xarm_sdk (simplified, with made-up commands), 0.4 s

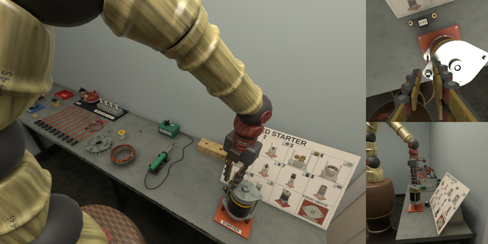R 440 -258 208, 0 0 -100, -21 -98 0, 19. Base. Camera 40 -297 710, 69 41 -60, 52 -85 2
arm.set_servo_cartesian([440.4, -258.4, 207.6, 179.9, 0.2, -12.2])
arm.set_gripper_position(126)
base.move(0.0, 0.0, 0.0)

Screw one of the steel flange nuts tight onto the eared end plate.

arm.set_servo_cartesian([440.3, -256.9, 208.7, 180.3, -0.1, 30.4])
base.move(0.0, 0.2, 0.0)
